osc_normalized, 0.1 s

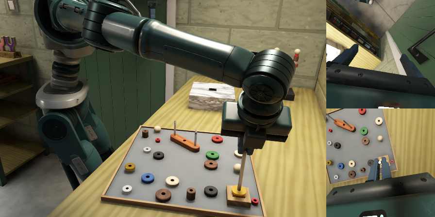R 447 -595 146, 16 47 -87, 95 -32 0, 7. L 330 350 305, 0 0 -100, 0 100 0, 110. Base. Camera 220 -1041 436, 11 91 -40, 99 -12 1

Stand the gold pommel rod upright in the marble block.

[0.000, 0.000, 0.039, 0.000, 0.000, 0.000, 1.00, 0.000, 0.000, 0.000, 0.000, 0.000, 0.000, -1.00, 0.000, 0.000, 0.000]
